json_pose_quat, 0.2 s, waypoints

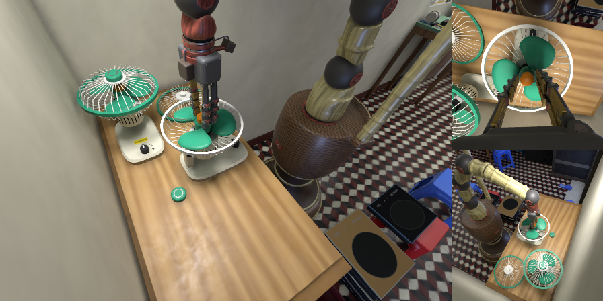R 602 119 237, -1 -1 -100, -41 91 -1, 43. Camera 690 545 614, -23 -59 -78, -95 30 5
{"arm": {"position": [0.602, 0.119, 0.237], "rotation": [0.004, 0.210, -0.978, 0.005], "gripper": 0.043}}

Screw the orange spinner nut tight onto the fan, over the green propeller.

{"arm": {"position": [0.603, 0.118, 0.236], "rotation": [0.005, 0.439, -0.898, 0.001]}}
